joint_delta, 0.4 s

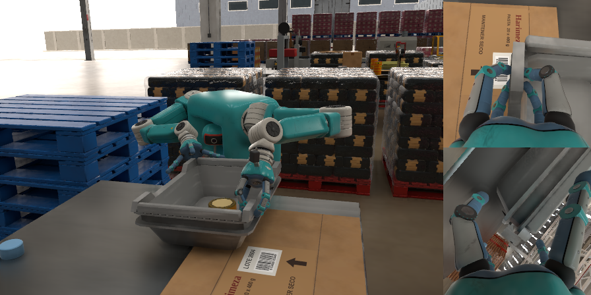R joints 79 0 -68 99 24 -46 64, 313 295 1034, 25 91 -33, 27 26 93, 113, tips 0 -63 123, 95 0 110, 0 63 123, -93 0 111. L joints 122 129 -120 104 -114 60 6, 369 722 1048, 50 46 -73, 85 -11 51, 10, tips 0 15 120, 20 0 122, 0 -8 121, -22 0 120. Torso joints 415. Camera 833 1444 1446, -46 -85 -27, -88 48 -2

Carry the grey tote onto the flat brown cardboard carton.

R506595538669540415522499t500500500i501500499m500500500r498500498 L495496498484507498469490t501492496i461498466m506528474r517497493 T498
